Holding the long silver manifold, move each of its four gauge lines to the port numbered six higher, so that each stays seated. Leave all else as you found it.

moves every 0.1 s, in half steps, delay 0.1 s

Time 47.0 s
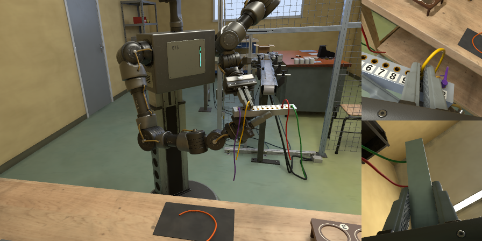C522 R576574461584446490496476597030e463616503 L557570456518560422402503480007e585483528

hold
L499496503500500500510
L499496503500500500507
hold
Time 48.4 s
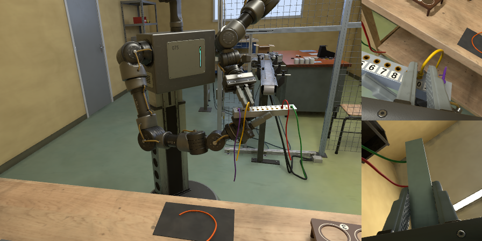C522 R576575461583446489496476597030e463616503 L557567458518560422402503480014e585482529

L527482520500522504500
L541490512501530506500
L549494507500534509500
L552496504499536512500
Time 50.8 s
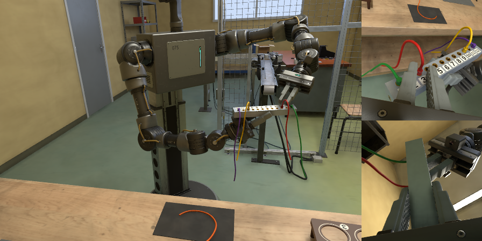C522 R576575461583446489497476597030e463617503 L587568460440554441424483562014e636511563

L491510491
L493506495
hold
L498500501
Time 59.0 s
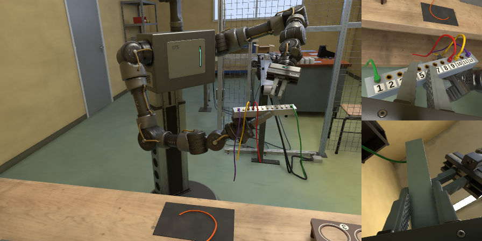C522 R576575461583446489496476597030e463616503 L586563462461564434410487541014e634498565

L562512496508478489500
L535520493505486493500
L513520491
L501514493
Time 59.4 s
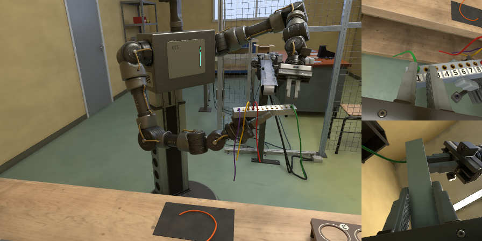C522 R576575461583446489497476597030e463616503 L595566461472569433405491530014e633497565

hold
hold
hold
L497502499
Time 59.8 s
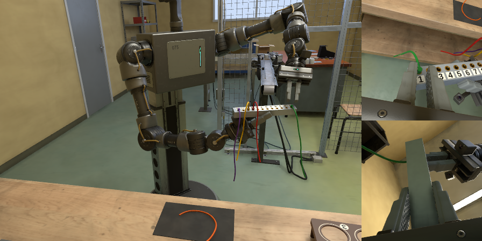C522 R576575461583446489496476597030e463616503 L595567461472569433405491530014e633498564

L497508495500498500500
L497512490
L495514487502500499500
L494512489
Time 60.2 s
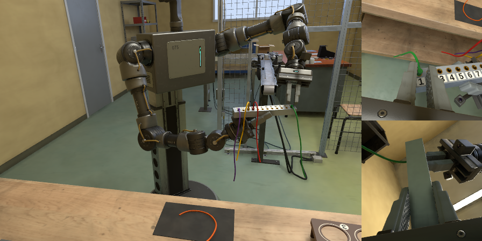C522 R576575461583446489496476597030e463616503 L595569459473569433405491529014e633499563

L496508493
hold
L500500500
L498500501500500500486
L498500501
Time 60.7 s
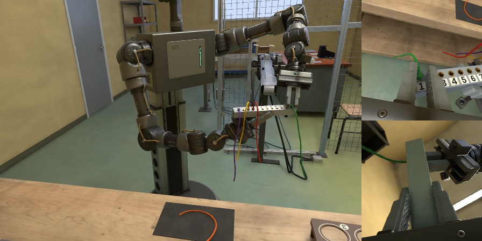C522 R576575461583446489496476597030e463616503 L594570457473569433405491529014e632500560

hold
hold
hold
hold
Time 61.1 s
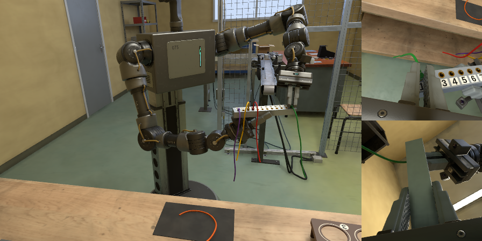C522 R576575461583446490496476597030e463616503 L594570457473569433405491529007e632500560

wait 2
L498494501499500498500
L499490498
L498484496501500497500
L498480496
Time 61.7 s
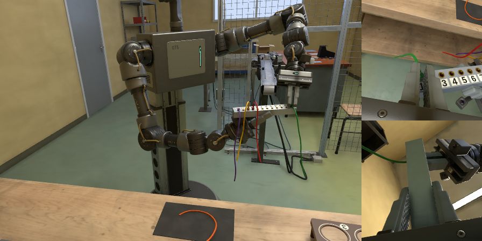C522 R576574461582444489496476597030e464616503 L594569457474570434405492529007e631499560

L497476495
L500474496497502499500
L502474495496500502500
L500480500
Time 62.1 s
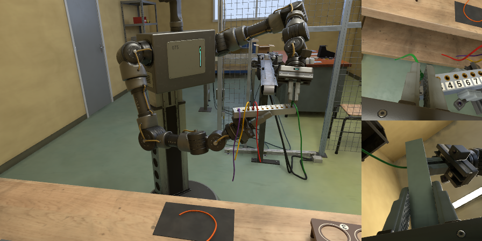C522 R576575461583446489497476597030e463616503 L594565456474569433405493530007e630497560

L487490500
L470498500
L447502499501500502500
L426504497e475488470
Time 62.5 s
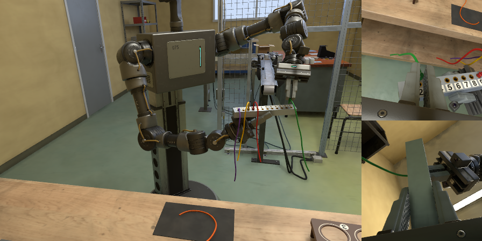C522 R576575461583446489496476597030e463616503 L590563456474569433405492529007e630496559

L415504498
L418502499
L434504499
L454510502
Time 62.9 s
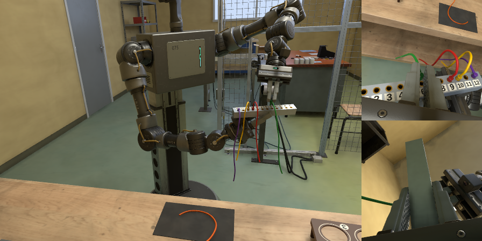C522 R576575461583446489496476597030e463617503 L572564455473569433405492529007e623493551

L475512504
L491510505
L499506503
hold
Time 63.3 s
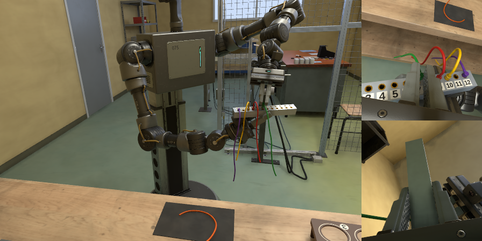C522 R576575461583446489496476597030e463617503 L569567456473569433405491529007e622494549

hold
hold
hold
hold
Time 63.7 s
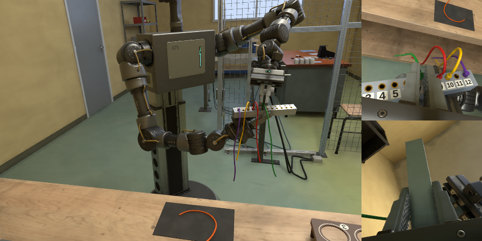C522 R576575461583446489496476597030e463617503 L569567456473569433405491529007e622494549

hold
hold
hold
hold
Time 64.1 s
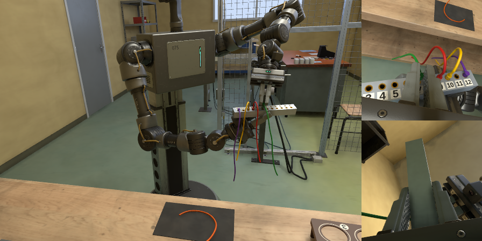C522 R576575461583446489496476597030e463617503 L569567456473569433405491529007e622494549

hold
hold
hold
hold
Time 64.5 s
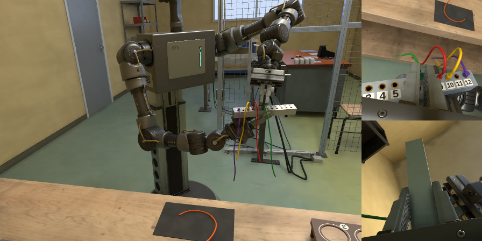C522 R576575461583446489496476597030e463617503 L569567456473569433405491529007e622494549

hold
hold
hold
hold
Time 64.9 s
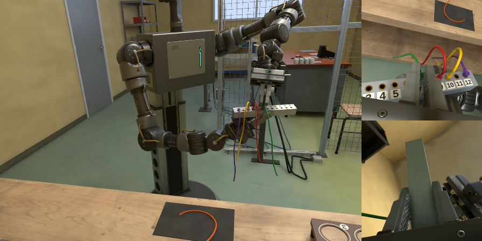C522 R576575461583446489496476597030e463617503 L569567456473569433405491529007e622494549

hold
hold
L498502501
L498504501
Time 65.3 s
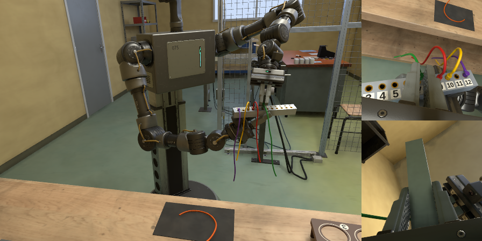C522 R576575461583446489496476597030e463617503 L569567456473569433405491529007e622495549

L499508503
L499510503
L500510504
L498512505
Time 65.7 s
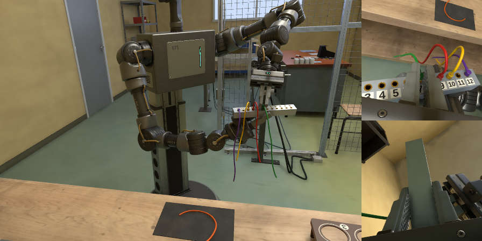C522 R576575461583446489496475597030e463617503 L569568456473569433405491529007e622496549

hold
L499508503
hold
hold
L500512504
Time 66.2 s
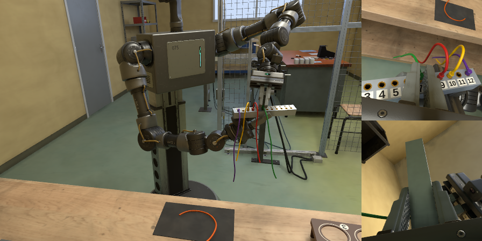C522 R576575461583446489497475597030e463617503 L569569456473569433405491529007e623496549

L499518507
L499522507
L499524507
L499524507
